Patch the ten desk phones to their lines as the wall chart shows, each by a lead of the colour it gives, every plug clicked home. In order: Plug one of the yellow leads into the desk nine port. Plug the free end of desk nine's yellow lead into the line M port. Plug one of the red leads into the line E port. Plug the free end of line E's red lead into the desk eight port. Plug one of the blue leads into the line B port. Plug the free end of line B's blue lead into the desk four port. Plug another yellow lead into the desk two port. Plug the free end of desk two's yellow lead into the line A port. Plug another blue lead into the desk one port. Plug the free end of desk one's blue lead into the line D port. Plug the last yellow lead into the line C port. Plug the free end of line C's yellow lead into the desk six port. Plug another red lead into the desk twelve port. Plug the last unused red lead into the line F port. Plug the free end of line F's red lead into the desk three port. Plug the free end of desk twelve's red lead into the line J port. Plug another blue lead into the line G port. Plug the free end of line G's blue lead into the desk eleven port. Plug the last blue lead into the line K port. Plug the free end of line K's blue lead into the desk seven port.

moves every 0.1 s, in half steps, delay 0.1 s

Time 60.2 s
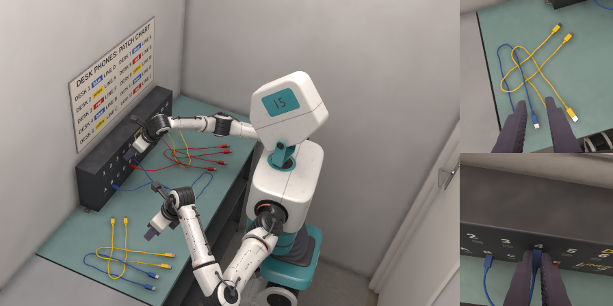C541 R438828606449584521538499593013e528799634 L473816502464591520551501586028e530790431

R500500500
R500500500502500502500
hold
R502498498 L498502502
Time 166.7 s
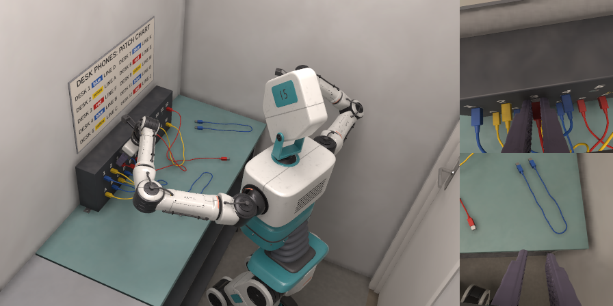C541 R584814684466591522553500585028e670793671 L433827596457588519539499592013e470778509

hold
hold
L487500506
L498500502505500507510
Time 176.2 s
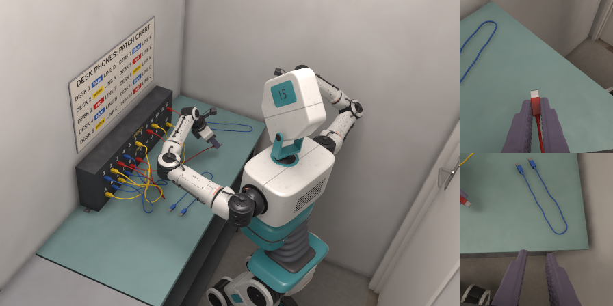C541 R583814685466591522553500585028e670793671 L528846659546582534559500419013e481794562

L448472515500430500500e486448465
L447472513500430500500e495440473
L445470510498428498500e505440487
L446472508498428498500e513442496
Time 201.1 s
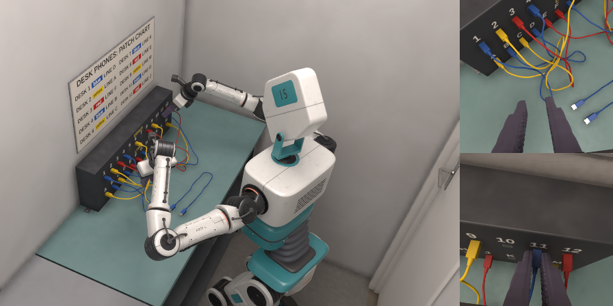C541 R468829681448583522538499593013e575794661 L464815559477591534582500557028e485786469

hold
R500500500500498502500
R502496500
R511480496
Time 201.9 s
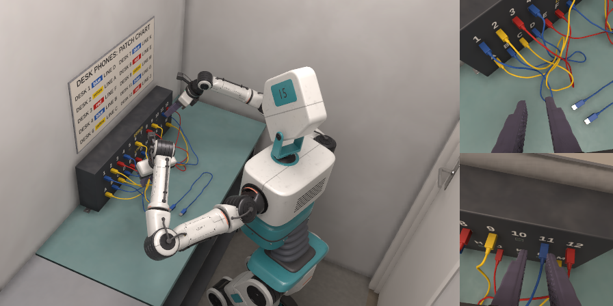C541 R472821674445582518531499595028e579792665 L464814559477591534582500557028e485786469

R516508379498454498500
R514522370498450500500
R516532369498450500500
R515538373498452500500
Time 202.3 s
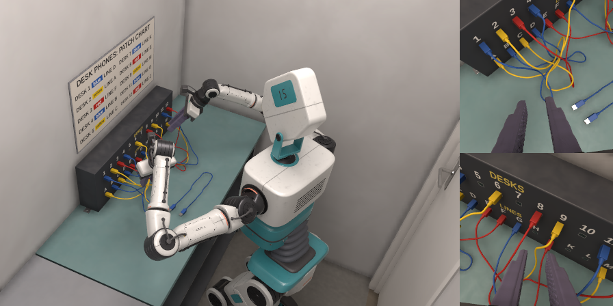C541 R477824644442582496492499600028e582798667 L464815559477591534582499557028e485786470

R515542375498452500500
R517546377500452500500
R518548379500454500500e479528480
R516550379498454498500e478528476
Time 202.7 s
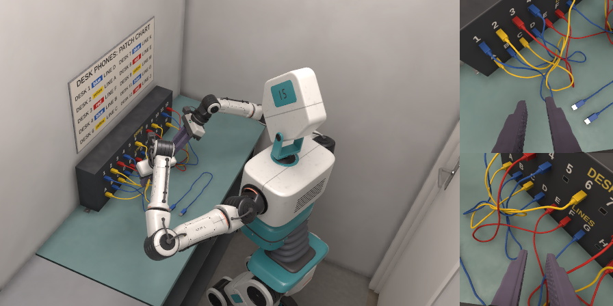C541 R480834617447582476458499591028e579806664 L464815559477591534582500557028e485786470

R518550379498454498500e475528471
R518548381500454500500
R519546386500454500500
R517542397498460500500
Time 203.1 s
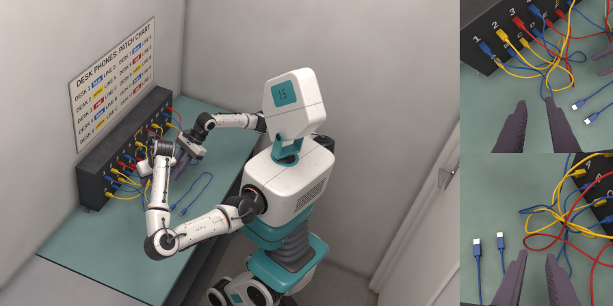C541 R484844593458582462432499573028e574810658 L464815559477591534582500557028e485786470

R515536417498468500500
R510530445500478500500
R506524467500488500500
R503514484500494500500
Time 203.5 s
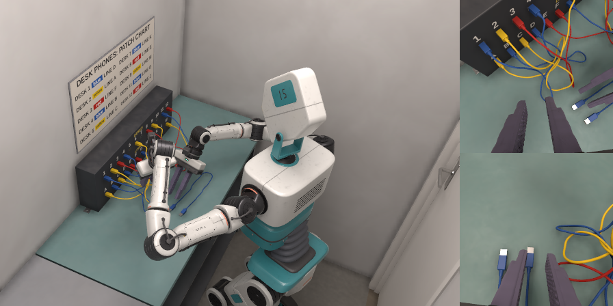C541 R487851577467582453418500557028e569815651 L464815559477591534582500557028e485786470

hold
hold
R502518498500498500500
R503536496500494500500
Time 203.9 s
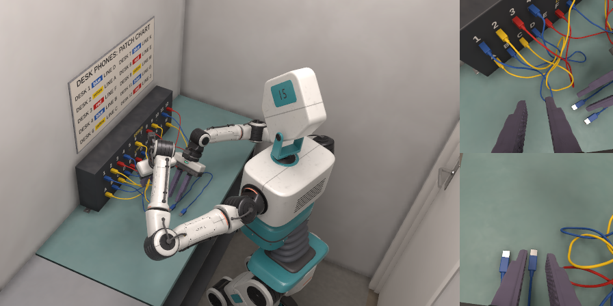C541 R487854576469582452416500555028e568817649 L464815559477591534582500557028e485786470

R501542496
R501538496498498500500
R500530498500498500500
R500522500
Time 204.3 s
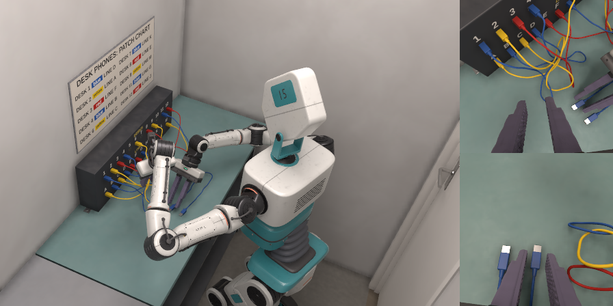C541 R487862575470582451415500553028e569821648 L464815559477591534582499557028e485786470

R500510500
hold
hold
R500500500500500500472
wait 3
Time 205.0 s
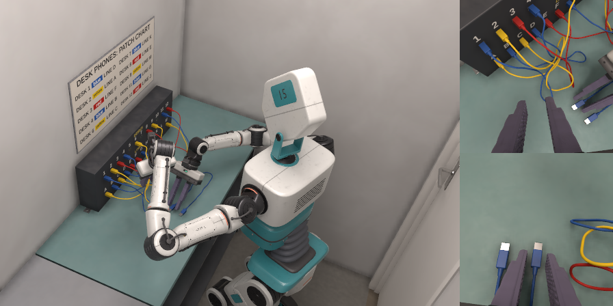C541 R487864575470582451415500552028e570822648 L464815559477591534582499557028e485786470

hold
hold
hold
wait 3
R500478500
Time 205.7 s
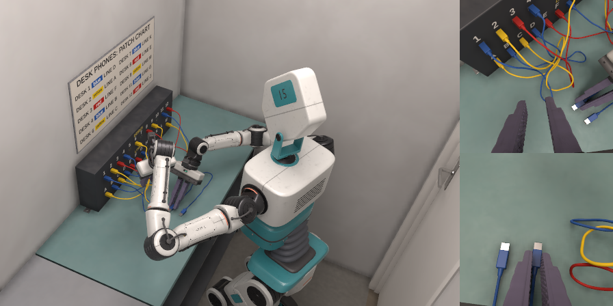C541 R487864575470582451415500552013e570822648 L464815559477591534582499557028e485786470

R499454504500502500500
R499436518500508500500
R497432536500516500500e507460528
R493440570500532500500
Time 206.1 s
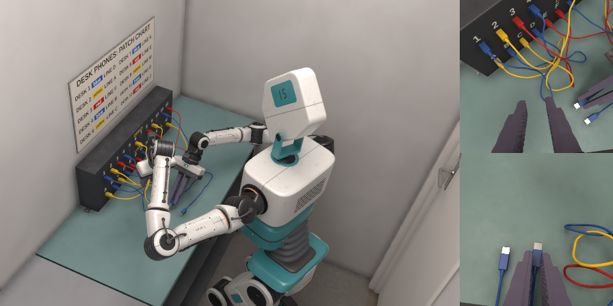C541 R487853578468582453417500556013e570815652 L464815559477591534582499557028e485786470

R490452600500546500500
R489458612498552500500
R489462614500552498500
R489460614500552498500
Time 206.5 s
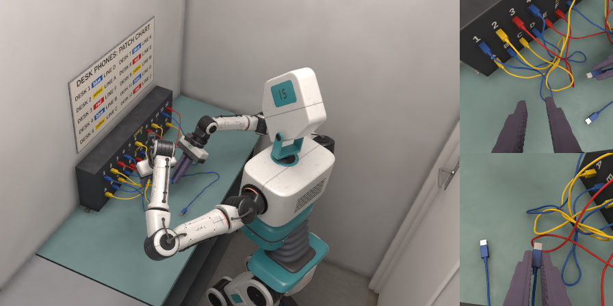C541 R485842600453582466441500581013e577810662 L464815559477591534582499557028e485786469

R491460614500552500500
R493460615500552500500
R493460615500552498500
R493460615502554498500
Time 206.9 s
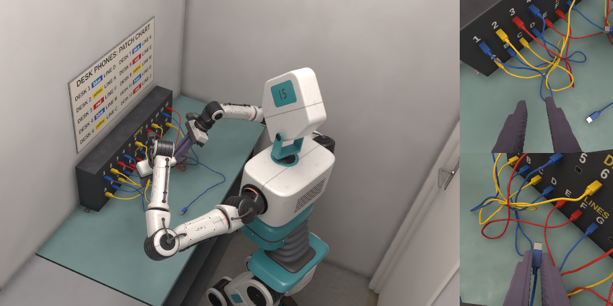C541 R483833625444582486478501597013e583804667 L464815559477591534582499557028e485786469

R495462617502554500500
R495466617502554500500
R495476615500552500500e503466505
R492508596500542500500e502486502
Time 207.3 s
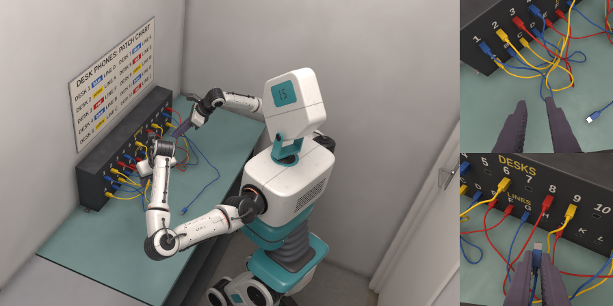C541 R482825651444582510519501598013e585798669 L464815559477591534582500557028e485786470

R487544573502532500500
R469576547502518500500
R452588528
R450584517
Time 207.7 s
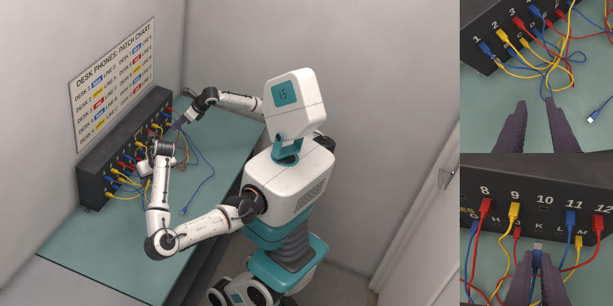C541 R477837665448583521538500592013e582803667 L464815559477591534582500557028e485786470

R457570514
R470550511
R479534506
R487516502
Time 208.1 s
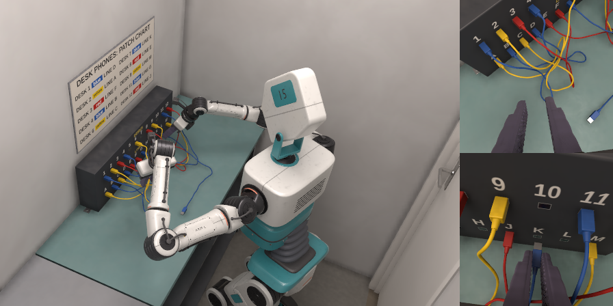C541 R469850669448582521538500592013e578808662 L464815559477591534582500557028e485786470

hold
hold
hold
R498500500
R494500499
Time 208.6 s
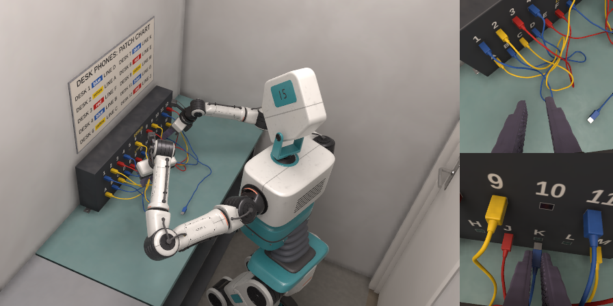C541 R468851669447582521538500593013e577808662 L464815559477591534582500557028e485786470

R492498501
R489498504
R489500504
R489500504
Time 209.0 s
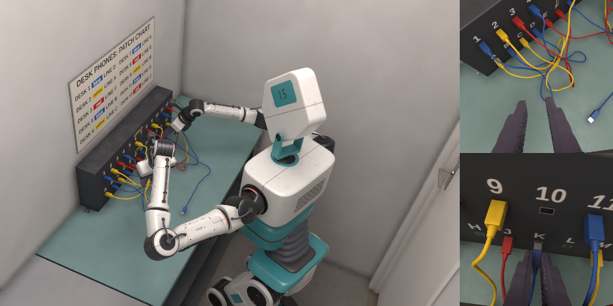C541 R466851669447582521538500593013e575808661 L464815559477591534582500557028e485786470

R487500504
R487500506
R487502506
R485502505
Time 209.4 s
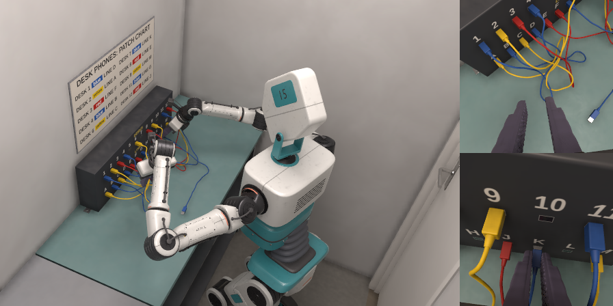C541 R465851670448583521538500593013e574807659 L464814559477591534582500557028e485786470

R480502507
R478502508
R482502507
R480502507
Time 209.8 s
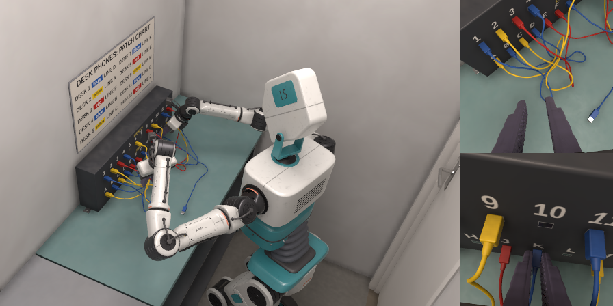C541 R463851670449583521538500593013e572806657 L464814559477591534582500557028e485786470

hold
hold
R491502504501500504510
R500502500501500504515
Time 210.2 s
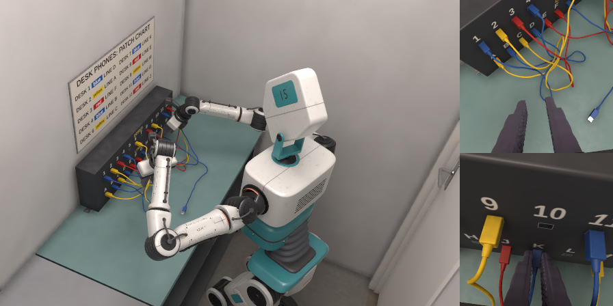C541 R463851670449584521538500593013e572806657 L464814559477591534582500557028e485786470

R500502498
hold
R500500500502498502500
R502498500
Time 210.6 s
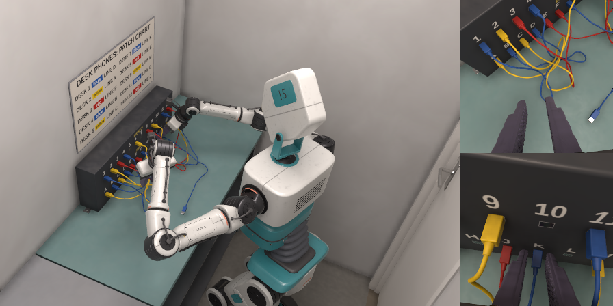C541 R463851670448583521538500593028e573807658 L464815559477591534582499557028e485786470

R513482496e512488514
R526460491
R539438485
R550424481
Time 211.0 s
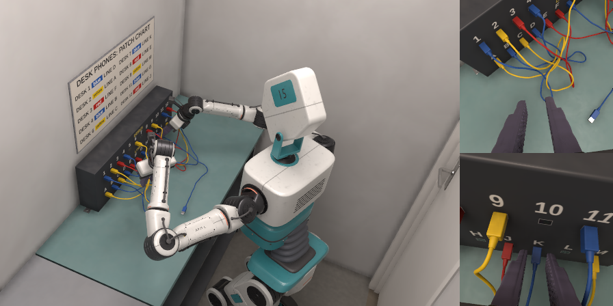C541 R466847669447582521537500593028e576805661 L464815559477591534582499557028e485786469

R555408478
R554406471498496500500
R540436446500478500500
R526474417500458502500e523498517
